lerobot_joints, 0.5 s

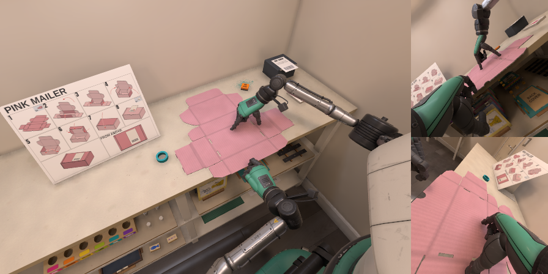R joints 71 37 -45 72 83 -75 -47, 639 -191 12, 2 -1 -100, 40 91 0, 73, tips 12 -13 122, 15 106 123, 6 44 75, -10 40 66, -21 39 60. L joints 56 25 -83 125 -19 -85 74, 450 -64 -9, 47 -10 -88, -85 21 -48, 29, tips 16 -16 107, 16 -77 107, 6 -44 74, -10 -40 66, -21 -39 60. Torso joints 150. Base. Camera 226 261 678, 54 -33 -77, -57 -82 -5
{"right_j1.pos": 70.5, "right_j2.pos": 37.5, "right_j3.pos": -44.6, "right_j4.pos": 72.1, "right_j5.pos": 83.0, "right_j6.pos": -74.8, "right_j7.pos": -46.8, "right_grip.pos": 76, "right_thumb_x.pos": 12.1, "right_thumb_y.pos": -13.0, "right_thumb_z.pos": 122.3, "right_index_x.pos": 15.1, "right_index_y.pos": 106.1, "right_index_z.pos": 123.4, "right_middle_x.pos": 5.9, "right_middle_y.pos": 43.7, "right_middle_z.pos": 74.6, "right_ring_x.pos": -9.7, "right_ring_y.pos": 40.2, "right_ring_z.pos": 66.3, "right_little_x.pos": -21.0, "right_little_y.pos": 38.9, "right_little_z.pos": 60.0, "left_j1.pos": 55.7, "left_j2.pos": 25.0, "left_j3.pos": -83.2, "left_j4.pos": 124.7, "left_j5.pos": -19.1, "left_j6.pos": -84.9, "left_j7.pos": 74.4, "left_grip.pos": 30, "left_thumb_x.pos": 15.8, "left_thumb_y.pos": -16.3, "left_thumb_z.pos": 106.9, "left_index_x.pos": 16.1, "left_index_y.pos": -77.4, "left_index_z.pos": 107.1, "left_middle_x.pos": 6.0, "left_middle_y.pos": -43.6, "left_middle_z.pos": 74.0, "left_ring_x.pos": -9.7, "left_ring_y.pos": -40.2, "left_ring_z.pos": 66.2, "left_little_x.pos": -21.2, "left_little_y.pos": -39.0, "left_little_z.pos": 59.7, "t1.pos": 149.6, "forward.pos": 0.0, "left.pos": 0.0, "turn_left.pos": 0.0}

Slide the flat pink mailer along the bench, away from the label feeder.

{"right_j1.pos": 63.7, "right_j2.pos": 44.5, "right_j3.pos": -44.2, "right_j4.pos": 85.9, "right_j5.pos": 83.6, "right_j6.pos": -72.8, "right_j7.pos": -40.2, "right_grip.pos": 60, "right_thumb_x.pos": 25.7, "right_thumb_y.pos": -7.9, "right_thumb_z.pos": 124.6, "right_index_x.pos": 18.4, "right_index_y.pos": 101.7, "right_index_z.pos": 125.3, "right_middle_x.pos": 6.0, "right_middle_y.pos": 43.7, "right_middle_z.pos": 74.6, "right_ring_x.pos": -9.8, "right_ring_y.pos": 40.2, "right_ring_z.pos": 66.2, "right_little_x.pos": -20.8, "right_little_y.pos": 39.0, "right_little_z.pos": 60.0, "left_j1.pos": 55.8, "left_j2.pos": 24.8, "left_j3.pos": -83.0, "left_j4.pos": 124.5, "left_j5.pos": -18.9, "left_j6.pos": -85.0, "left_j7.pos": 74.3, "left_grip.pos": 30, "left_thumb_x.pos": 15.9, "left_thumb_y.pos": -16.9, "left_thumb_z.pos": 107.5, "left_index_x.pos": 16.0, "left_index_y.pos": -77.2, "left_index_z.pos": 107.2, "left_middle_x.pos": 6.0, "left_middle_y.pos": -43.7, "left_middle_z.pos": 74.4, "left_ring_x.pos": -9.7, "left_ring_y.pos": -40.2, "left_ring_z.pos": 65.4, "left_little_x.pos": -20.9, "left_little_y.pos": -39.3, "left_little_z.pos": 59.6, "t1.pos": 148.8, "forward.pos": 0.0, "left.pos": 0.0, "turn_left.pos": 0.0}
